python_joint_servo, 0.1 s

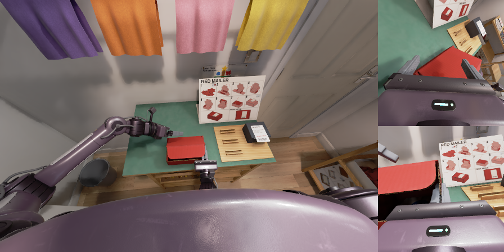R joints -12 18 -61 82 71 18 29, 403 -109 947, 100 -3 9, -3 -100 -3, 3. L joints 30 45 -49 101 -47 -7 80, 487 46 1005, 26 -71 -65, -62 -64 46, 108. Torso joints 887. Base. Head -5 56. Camera 124 -5 1586, 56 -5 -83, -9 -100 0
right.servo_j([-0.211, 0.322, -1.072, 1.435, 1.244, 0.322, 0.512])
right.gripper.move(0.003)
left.servo_j([0.525, 0.794, -0.856, 1.770, -0.824, -0.114, 1.403])
left.gripper.move(0.108)
torso.move(0.887)
base.move(0.000, 0.000, 0.000)
head.move(-0.085, 0.977)

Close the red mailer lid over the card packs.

right.servo_j([-0.210, 0.325, -1.074, 1.436, 1.237, 0.317, 0.513])
right.gripper.move(0.005)
left.servo_j([0.604, 0.653, -0.894, 1.577, -0.910, -0.084, 1.445])
